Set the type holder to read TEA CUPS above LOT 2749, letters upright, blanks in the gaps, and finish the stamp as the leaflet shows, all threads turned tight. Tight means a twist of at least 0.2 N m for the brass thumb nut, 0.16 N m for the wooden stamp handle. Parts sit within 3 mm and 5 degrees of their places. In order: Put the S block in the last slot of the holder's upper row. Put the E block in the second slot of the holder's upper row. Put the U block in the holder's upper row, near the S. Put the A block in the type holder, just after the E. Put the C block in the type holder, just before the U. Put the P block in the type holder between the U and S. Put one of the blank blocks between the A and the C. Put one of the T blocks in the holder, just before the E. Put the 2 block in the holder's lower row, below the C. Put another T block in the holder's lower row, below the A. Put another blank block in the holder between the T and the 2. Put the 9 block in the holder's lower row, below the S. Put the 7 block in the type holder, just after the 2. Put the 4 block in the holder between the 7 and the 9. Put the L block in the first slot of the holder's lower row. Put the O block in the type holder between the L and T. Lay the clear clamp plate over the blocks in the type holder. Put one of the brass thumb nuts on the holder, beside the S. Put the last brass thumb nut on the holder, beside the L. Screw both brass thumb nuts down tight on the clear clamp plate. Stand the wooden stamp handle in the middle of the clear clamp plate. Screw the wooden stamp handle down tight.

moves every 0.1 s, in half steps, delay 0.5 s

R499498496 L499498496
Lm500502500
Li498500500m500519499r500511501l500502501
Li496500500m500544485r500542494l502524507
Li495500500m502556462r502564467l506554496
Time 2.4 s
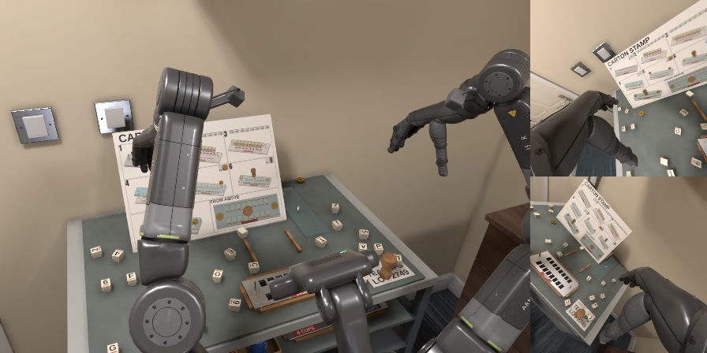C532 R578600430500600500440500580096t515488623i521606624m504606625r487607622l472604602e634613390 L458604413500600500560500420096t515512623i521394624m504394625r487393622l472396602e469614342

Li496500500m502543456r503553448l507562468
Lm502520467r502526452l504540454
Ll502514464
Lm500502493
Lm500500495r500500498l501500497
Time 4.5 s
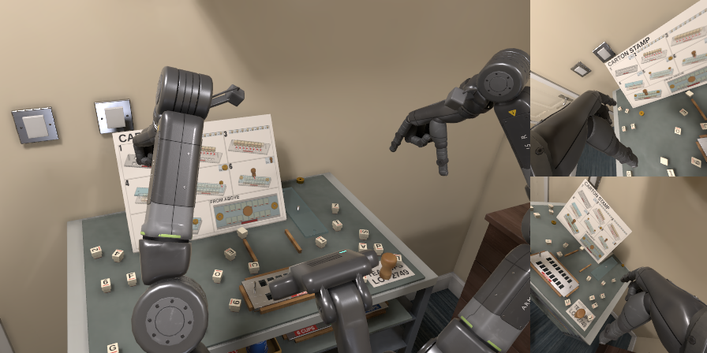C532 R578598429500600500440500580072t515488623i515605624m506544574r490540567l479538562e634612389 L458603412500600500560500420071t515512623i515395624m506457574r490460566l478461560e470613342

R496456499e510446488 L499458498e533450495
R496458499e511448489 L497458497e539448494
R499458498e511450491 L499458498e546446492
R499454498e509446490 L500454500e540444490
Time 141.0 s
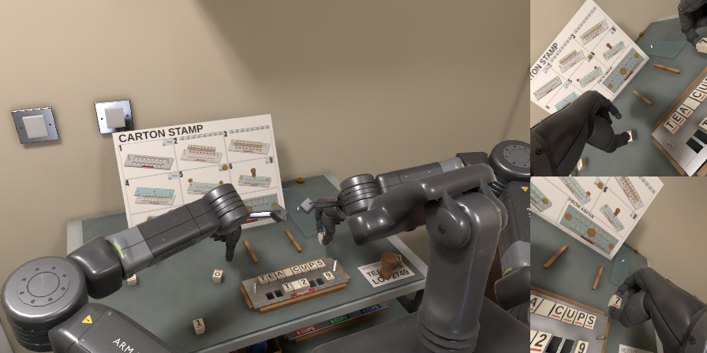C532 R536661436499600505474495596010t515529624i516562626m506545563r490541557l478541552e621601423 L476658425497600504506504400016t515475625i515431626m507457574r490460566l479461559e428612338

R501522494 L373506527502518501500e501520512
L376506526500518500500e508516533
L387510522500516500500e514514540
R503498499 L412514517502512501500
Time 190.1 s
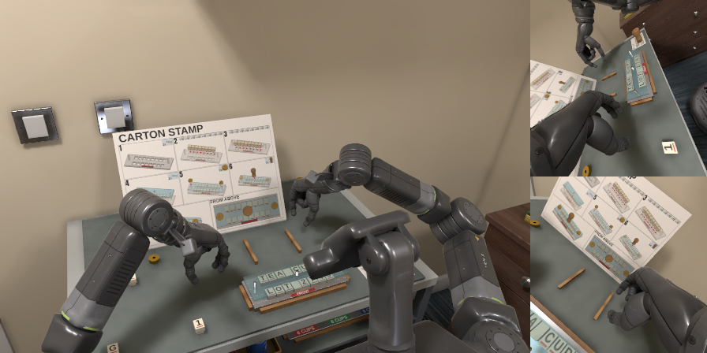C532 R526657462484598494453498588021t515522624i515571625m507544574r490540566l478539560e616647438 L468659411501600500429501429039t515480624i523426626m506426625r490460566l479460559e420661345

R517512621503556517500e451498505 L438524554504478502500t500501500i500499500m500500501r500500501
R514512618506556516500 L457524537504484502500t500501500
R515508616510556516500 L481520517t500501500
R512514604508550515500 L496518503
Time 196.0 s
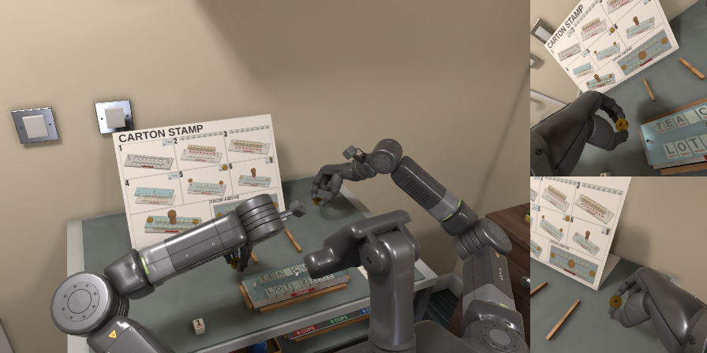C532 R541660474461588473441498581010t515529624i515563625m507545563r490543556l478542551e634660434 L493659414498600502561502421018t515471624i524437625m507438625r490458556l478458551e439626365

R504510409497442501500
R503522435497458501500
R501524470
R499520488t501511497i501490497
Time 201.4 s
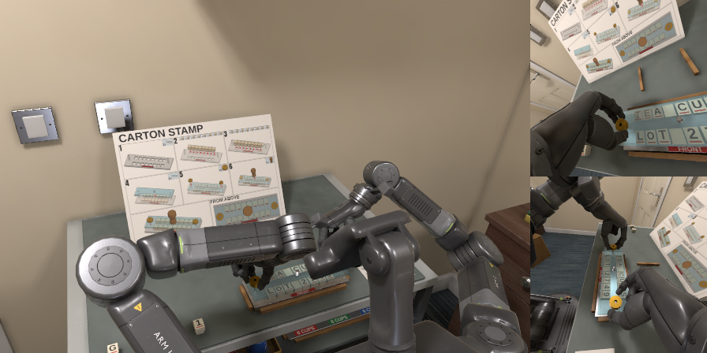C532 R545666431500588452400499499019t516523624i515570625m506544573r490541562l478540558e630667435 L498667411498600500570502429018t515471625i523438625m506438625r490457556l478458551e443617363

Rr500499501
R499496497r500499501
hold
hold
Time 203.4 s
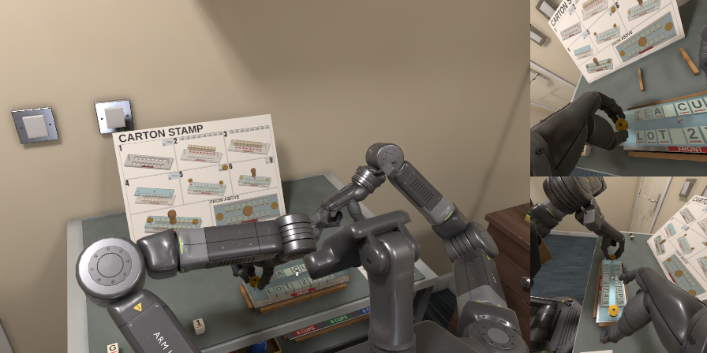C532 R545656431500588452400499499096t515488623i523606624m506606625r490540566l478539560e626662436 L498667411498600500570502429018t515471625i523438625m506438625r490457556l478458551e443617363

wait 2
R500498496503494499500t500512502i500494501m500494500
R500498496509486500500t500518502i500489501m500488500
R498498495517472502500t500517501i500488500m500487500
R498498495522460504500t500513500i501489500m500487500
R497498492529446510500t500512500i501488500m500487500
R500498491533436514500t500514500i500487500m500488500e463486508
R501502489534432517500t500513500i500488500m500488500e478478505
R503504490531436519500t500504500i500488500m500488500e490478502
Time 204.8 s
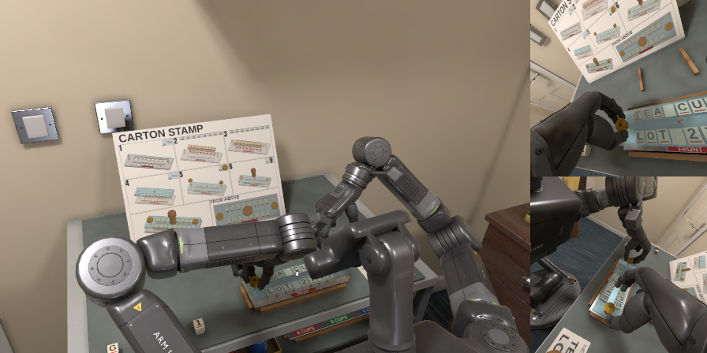C532 R545656430509597480412498452051t515516624i524582625m506583625r490540566l478539560e617660439 L498667411498600500570501429018t515471625i523438625m506438625r490457556l478458551e443617363

R501514498t501506499i500496499m500496499r500500498l501500498
R501504498t500501500i500499500m500499500r499500500l501500500
Rt500506499i500497500m500498500r500500499l500500499
Rt500498501i500501501m500502501r500500501l500500501
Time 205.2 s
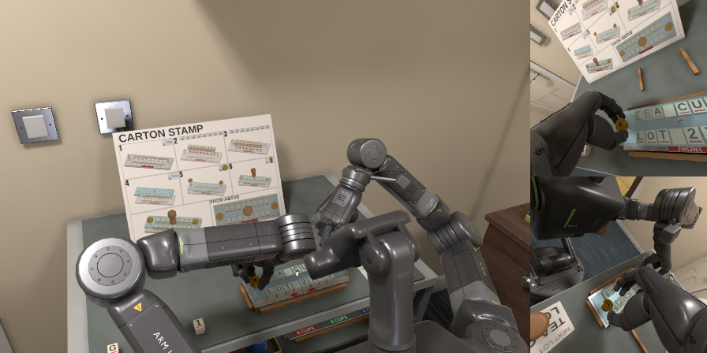C532 R545660430500600498437498422037t515521624i524573625m506572625r490540566l478539560e617658439 L498667411498600500570502429018t515471625i523438625m506438625r490457556l478458551e443617363

Rt500498500i500501500
Rr500500501
R501506498t500499500i500499500m500499500
R501520498502500501500i500499500m500499500
R501526498
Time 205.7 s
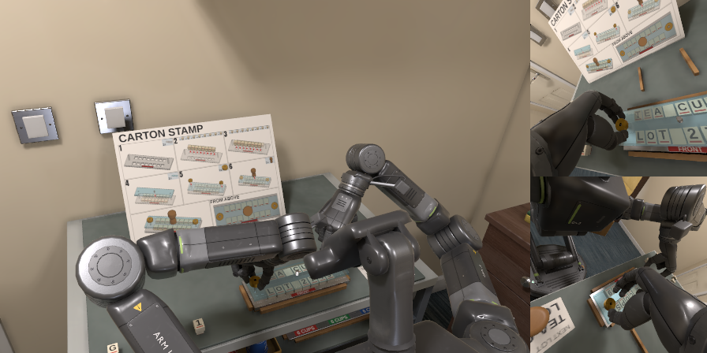C532 R545662430499600498438498422029t515526624i524570625m506570625r490540565l479539559e617660439 L498667411498600501570502429018t515471625i523438625m506438625r490457556l478458551e443617363

R501526498
R501516498
R501506498
hold
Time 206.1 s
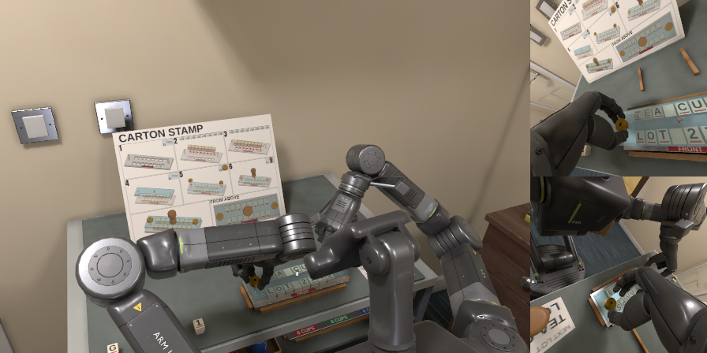C532 R545664430499600499438498422033t515523624i524570625m506570625r490540566l479539560e618661439 L498667411498600501570501429018t515471625i523438625m506438625r490457556l478458551e443617363

hold
R499498497500502500500t500505500i500495500m500495500 L499498497501502498500t501481494i499509498m500511495
R499498497500504500500 L499496497501504498500t502476492i499511497m500513494e494494488
R501498498500512500500t500505500i500495500m500495500 L499496497503512499500t502475491i499512496m500514494e495484478
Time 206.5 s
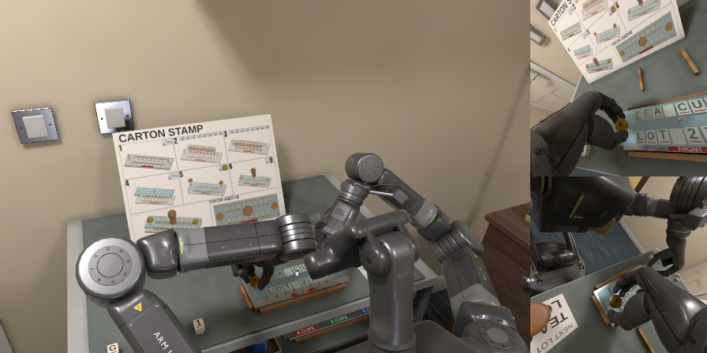C532 R545668430499600499438498422033t515523624i524570625m506570625r490540566l479539560e619663438 L498667411498600500570501429018t515471625i523438625m506438625r490457556l478458551e443617363

R502498496500524500500t500504500i500495500m500495500 L501496498502524501500
R502498496500556500500t500504500i500495500m500495500e549492486 L501498498500556500500
R501498498501590498500t500499500i500495500m500495500 L501498498500590500500
R501498498501606498500t500501500i500499500m500499500 L499496497501606498500
R499498497502604501500t502510497i499495498m500495497r500500499l500500499 L499496497501604498500
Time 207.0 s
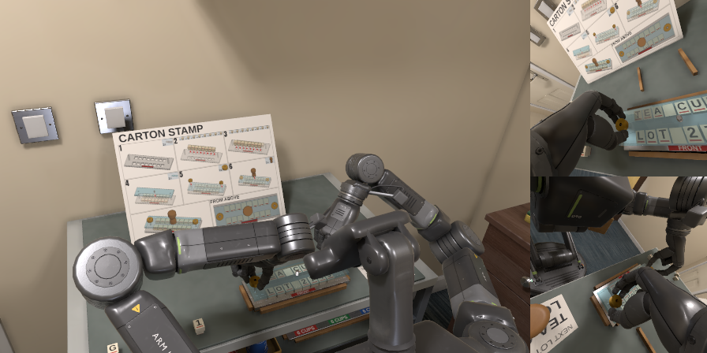C532 R545668430499600499434498425023t515527624i524565625m506566625r490540566l479539560e620663438 L498668411499600501567501426017t515470625i524439625m506439625r490457556l478458551e443616361

R501498498501578503500t503521494i498492497m500492496r500500497l501500497 L499496497502578501500
R501496498501550503500t504526491i498489496m500488494 L501496498502550501500
R501496498501536503500r500500497 L501496498500536500500
R501496498500532500500i498489496m499487494r500500497l501500497 L501496498501532498500
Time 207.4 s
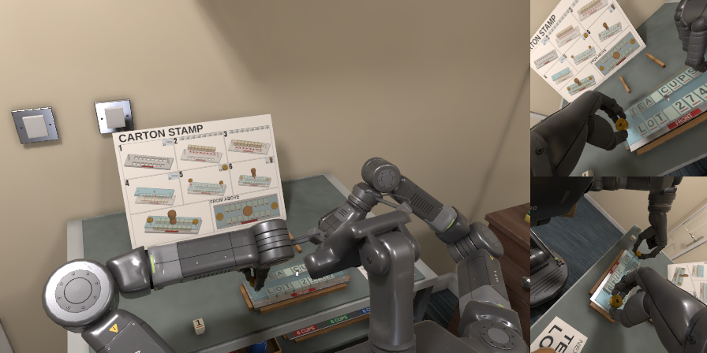C532 R545668430500600499407500462020t514527625i524562626m506562626r490540566l479539560e629662435 L498668411500600501526501404016t514470624i525439625m506438625r490457556l478458551e435621355

R501496498500532500500e504482497 L501496498501532498500
R499496497500532500500r500500497 L501496498500532500500
R501496498500548500500r500500497l500500498 L501496498500548500500t504476491i497511496
R501496498501574498500 L501498498500574500500
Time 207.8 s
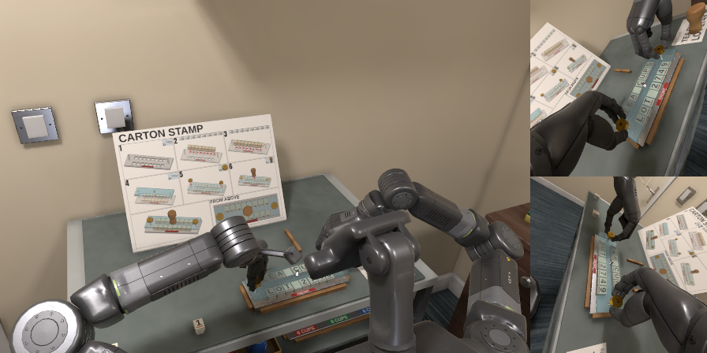C532 R545668430498600500401498516017t515530624i524561625m507563625r490540563l479539557e638658431 L498668411500600501472501404016t514470624i525439625m506439625r490457556l478458551e424635346

R499496497501594498500 L498498499500594500500
R499496497500602500500t503523492r500501498l500501498e438442519 L498498499500602500500
R499496497502606501500e434408508 L501498498502606501500
R499496497503608499500e429376490 L501496498502608501500e516516541
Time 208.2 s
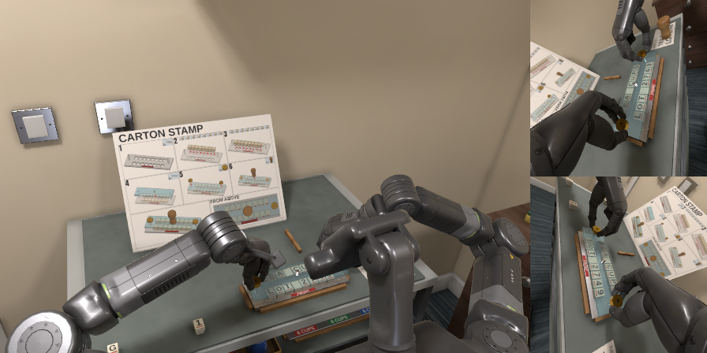C532 R545668430499600500409499542017t515530624i524561625m506562625r490540560l479539554e638654431 L498667411501600501447502415016t515470625i525439625m506439625r490457556l478458551e423640346

R499496497501608498500r499501499l500501499e425362470 L501496498500610500500e548522584
R501496498500610500500e423364453 L501496498499610502500
R503496499500610500500e421374439 L503500499500610500500t500477492i497513496
R503496499500610500500m500488495r500502499l500501500e417394437 L501498498502608501500e567486573
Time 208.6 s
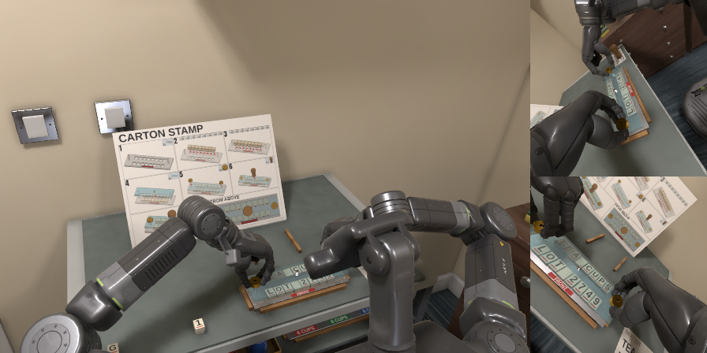C532 R545668430499600500452499588017t515530624i524561625m506562625r490540558l479540552e630646434 L498668411502600500407502463016t517470624i525438625m506439625r490457556l478458551e423646351

R503496499501606498500e421428448 L501498498502606501500e562448550
R503496499501594498500e432452458 L503498499501594503500e554398522
R503496499500584500500 L503498499501586503500e557362501
R501496498502558501500e467492491 L501496498502558501500e548392492
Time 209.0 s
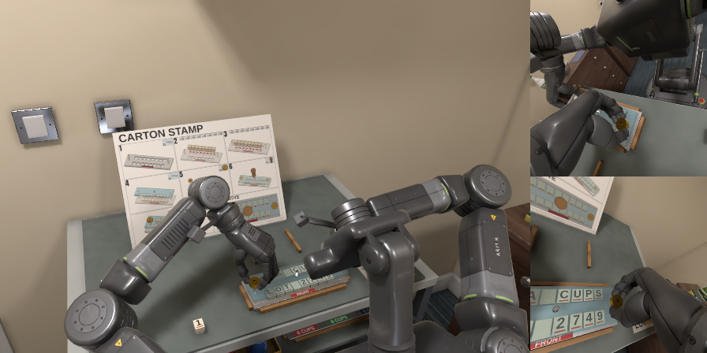C532 R545668430501600501538499592017t515530624i524561625m506562625r490541556l478541551e611612425 L498668411502600499413502550016t517469624i524437625m506439625r490457556l478458551e436651372

R501498498500528500500 L500496500502526501500
L498498499
hold
hold
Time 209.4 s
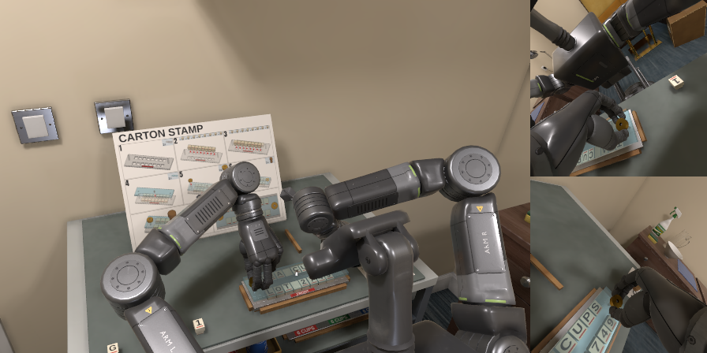C532 R545668430502600501586498551017t515530624i524561625m506562625r490543556l478542551e599601417 L498668411501600498460502592016t516470624i524438625m506439625r490457556l478458551e445640378

R501496498
hold
R500494500
hold
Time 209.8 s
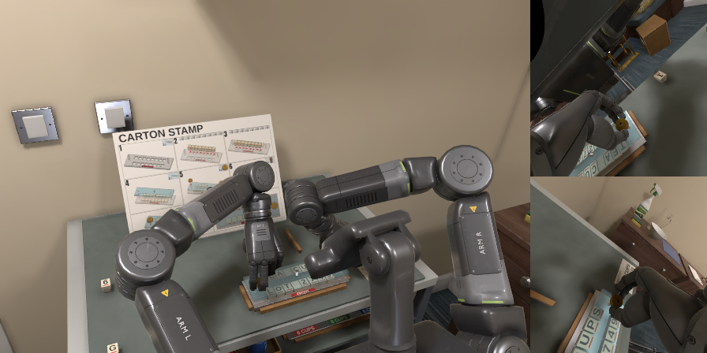C532 R545668430502600501594498533017t515530624i524561625m506562625r490543556l478542551e594600415 L498668411501600499478501598016t516470625i524438625m506439625r490457556l478458551e451626377

L498498499500500500500
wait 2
R501496498500496500500t502517495i499493498m500491496 L499498497500496500500t500483495i499508497m499510496
R504496497500486500500t501505499i500498499m500497499 L497498496500486500500t500495499i500502499m500503499
R504496497502450501500t500499500i500501500m500501500 L497498496502450501500t500501500i500499500m500499500e473494473
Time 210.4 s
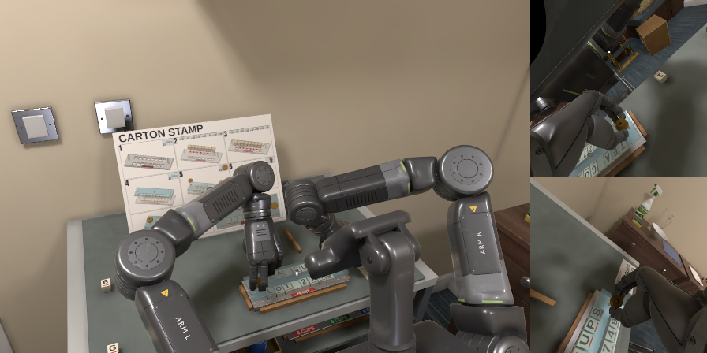C532 R545668430502600500594498534017t515530624i524561625m506562625r490543556l478542551e595600415 L498668411501600499478502598016t516470625i524438625m506439625r490457556l478458551e451626377

R502496496500414500500t500499500i500502500m500502500 L497498496502412501500t501501500i500498500m501499500
R502496496500396500500t499499499i500502500m500503500e570508507 L499498497500392500500t502502500i499498500m500499500e439496437
R501498498500390500500t499499499i500502500m500503500 L500498500498388499500t501502500i500497500m500499499e429520432
R501498498500388500500t499497500i500504500m500504500 L501498498500388500500t501504499i500495500m500496499r500501502l500501501
R501500498500390500500e604568533 L501498498501388498500t500503500i500496500m500496499r500503503l501502503
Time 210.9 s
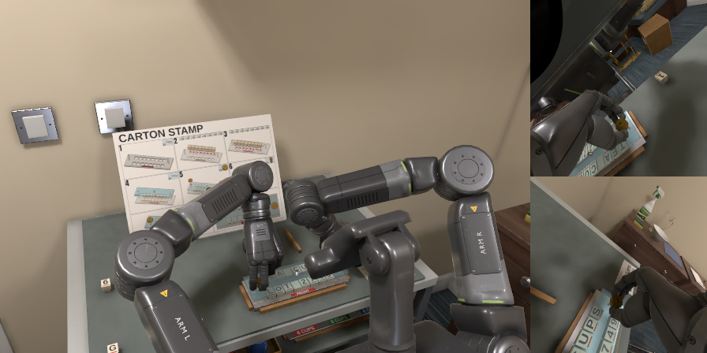C532 R545668430502600500591498542018t516528625i524561625m506562625r490543556l478542551e597600416 L498668411501600498470502595018t514471625i524438625m506438626r490457556l478458551e449625374

R502498496499390502500t500499500r500499502l500499501 L501496498501386498500t500501500m500496500r500502506l501502506
R504498497499392502500m500501500r500497503l500499504 L501496498501388498500m500499500r500501504l500501504
R503498499500394500500i499501500r500499505l500499503e600580504 L503496499501390498500r500500503
R503498499500394500500r500499503l501499505 L504496497503394499500r500500502l500500502
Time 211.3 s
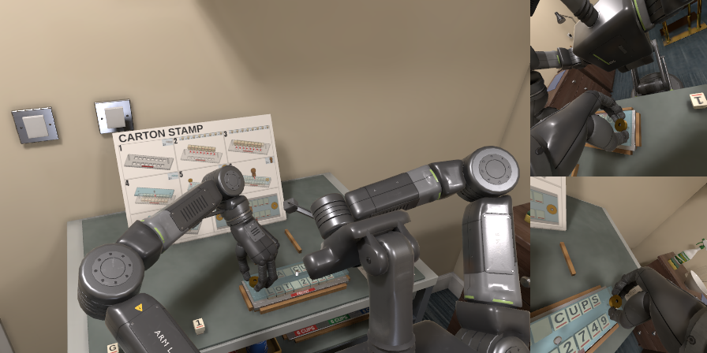C532 R545668430501600501536498593023t515527624i524564625m506565625r490543556l478542551e615604418 L498668411501600499412501548023t515473625i524435625m506435626r490457556l478458551e435627361

R503498499499402502500r500501505 L504496497503402499500r500500502e521432434
R502498501499408502500r500499505l500500503 L504498497504406497500r500500502
R500498500499414502500r500499505l500500502e519560511 L501496498503412499500r500500502l500500502
R498500499497420501500l500500502e499566524 L502498496500422500500r500500502e542448487
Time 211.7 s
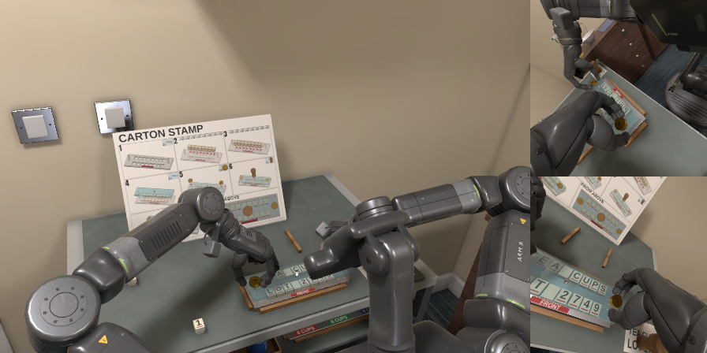C532 R545668430500600501457499590028t515525624i524567625m506568625r490541558l478541553e637621422 L497668411500600500405500469029t516475625i524432625m506431625r490459562l478460556e428622342

R500500500497424501500e482568532 L501498498500426500500r500500502e526474510
R500498500500420500500 L500498500501420498500l501501501e529476527
R501498498500412500500l501499501 L501498498500410500500e541472544
R500498496500402500500 L504498497500400500500e546480569
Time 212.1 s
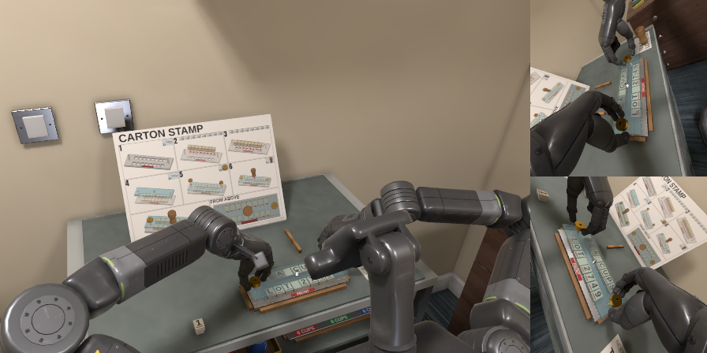C532 R546668430499600501409499541028t515525624i523568625m506568625r490541564l478540557e646635422 L498668411501600501448501414028t516475625i524432625m506431625r490460564l478460558e436606330

R499500497500396500500 L503498499500394500500e547496592
R498498499500390500500 L500498500500390500500e548512608
R498498499500390500500 L501500498500390500500e558510601
R499498497500390500500 L502500496500390500500
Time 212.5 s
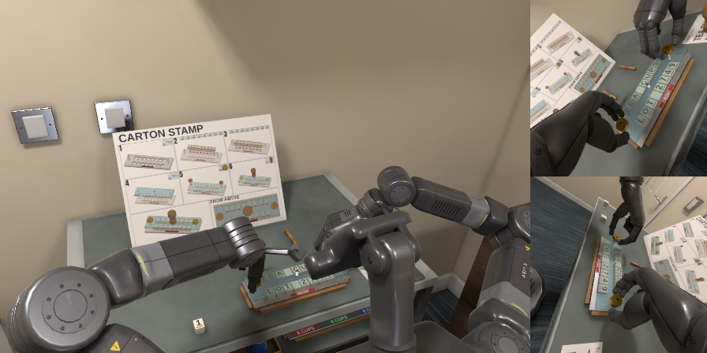C532 R546668430499600500401499483028t515525624i523568625m506568625r490540566l478540559e641645428 L497668411500600501504501400028t516475625i524432625m506431625r490460566l478461560e442600335

R499496497501390498500e399494520 L503498495497390501500
R499498497503392499500e415452505 L503498495497394501500
R497498496503404499500e441398485 L502498496498406499500
R498496495503416499500e452366466 L500498496498416499500e547500527
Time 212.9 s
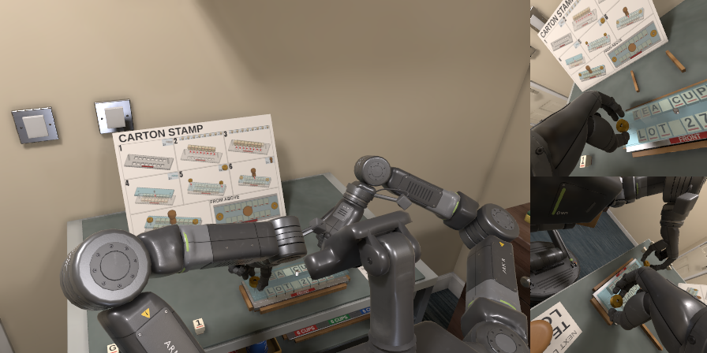C532 R546668430499600498441498419028t515525624i523568625m506568625r490540566l479539560e624648436 L497667412500600502573501432028t515475625i524432625m506431625r490460566l479461560e453601354

R499496497503436499500e461388461 L499498497498436499500
R501496498501468498500 L501498498500466500500
Re488482492
hold
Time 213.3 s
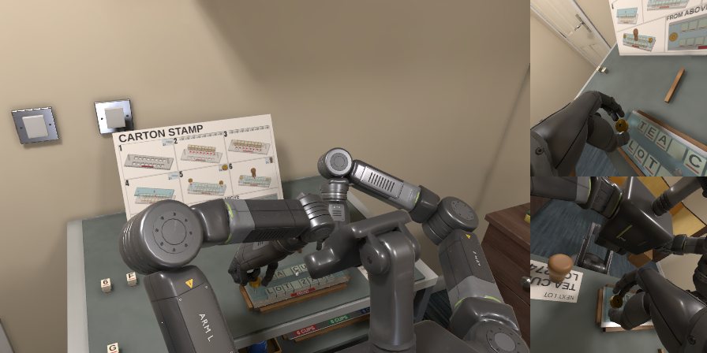C532 R546668430499600498516498401028t515525624i523568625m506568625r490540566l479539560e607638437 L498667411498600501600502503028t515475625i524432625m506431625r490460566l479461560e468598364

R500498500502500501500
hold
hold
hold
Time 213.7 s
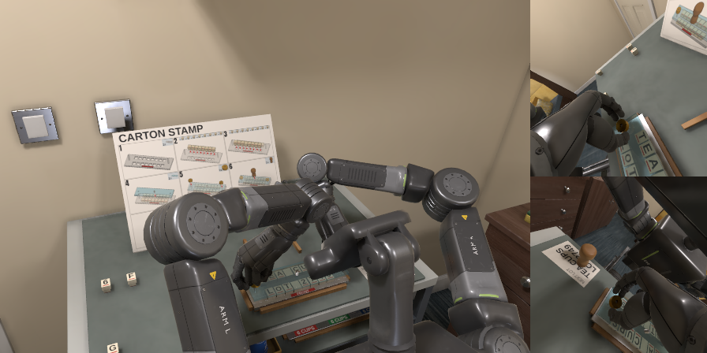C532 R546668430501600498551498414028t515525624i523568625m506568625r490540566l479539560e602623432 L498667411498600499591502540028t515475625i524432625m506431625r490460566l479461560e472598367

hold
hold
R499498497
hold
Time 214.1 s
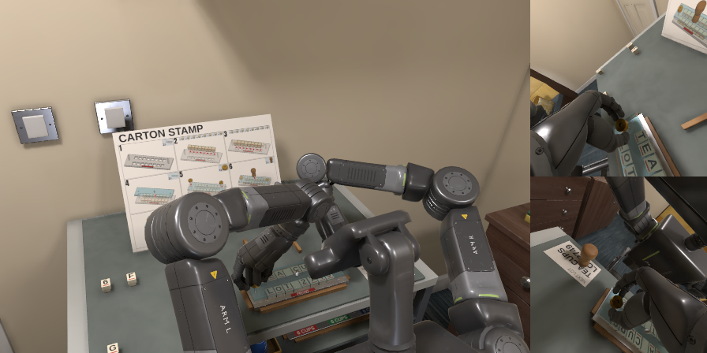C532 R546668430501600499551499414028t515525624i523568625m506568625r490540566l479539560e602623432 L498668411498600499592502540028t515475625i524432625m506431625r490460566l479461560e472598367

hold
R499498497500502500500t500504500i500496500m500495500 L499498497500502500500t500494500i500505500m500505500
R499498497500504500500 L499498497500506500500
R499498497500512500500i500496500m500495500 L501498498501512498500
R499498497500524500500t500503500i500496500m500494499 L501498498500524500500t499500499i500505500m500505500
R501498498500556500500t500498500i500496500m500499499 L499498497500556500500i500505500m500502500e480494481
R501498498500590500500t501500500i500500499m500498499e563498493 L499498497502590501500i500503500m500499500
R501498498500608500500t501509498i499497499m500495498r500500498l500500499 L500498496502606501500t500488498i499502499m500503499r500500499l500500499
R498498499500610500500t502519495i499492497m499490496r500500497l500500497e595526493 L502498496500610500500t502478494i498506497m500507496r500500497l500500497e414526467
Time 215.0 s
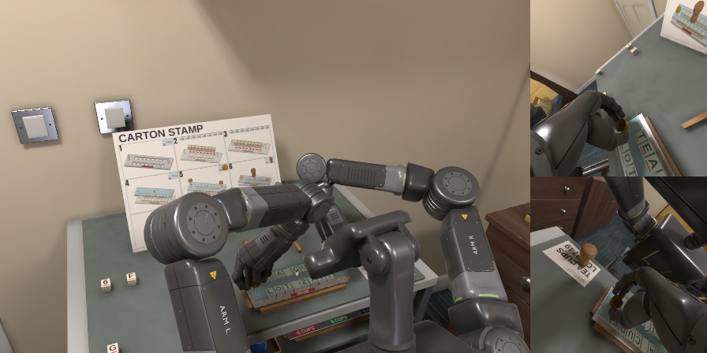C532 R545668430501600499549499413022t515528624i523565625m506564626r490540566l479539560e603623432 L498668411499600499593502537021t516472625i524436625m506435625r490460566l479461560e471598366

R500498500502608501500t502524492i498489497m499488495l501500497e598546494 L501498498500608500500t503473491i498512495m499511495l501500497e399546469
R501498498501610503500r500500497 L498498499501608498500t502476491i498514495r500500497e387572472
R499498497501610503500t501515495i499493498m500490496r500500497l501501497 L498498499501608498500t502477492r500500497l501499497
R498496499500608500500t501516495i499491498m500489496 L498498499502608501500
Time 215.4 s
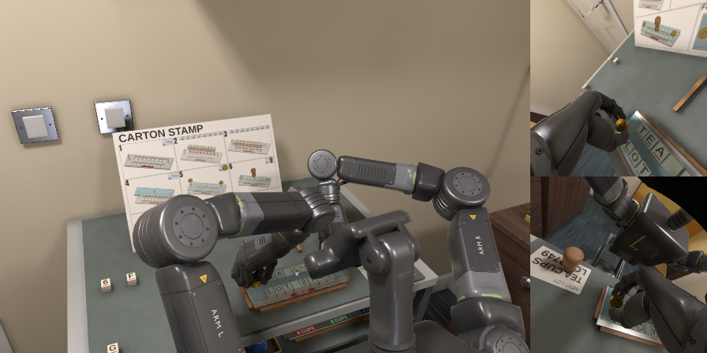C532 R545668430501600499513499401021t515527624i524563625m506564625r490540566l479539560e610622431 L498668411499600500600501500021t515474624i524438626m506437625r490460566l479461560e467597362

R500496500500606500500t501519494i499490497m500488496r500500497 L498498499502606501500r500500497
R500498500501604503500t501519494i498492497r500500497l500500498e550466447 L498498499500602500500r500500497l500500498
R500498500501596503500t502521493i498491497m499488495l500500498 L498498499500596500500
R501498498500586500500t502523492m499488494r500501497l500500498 L499498497500588500500r500499497l500500498
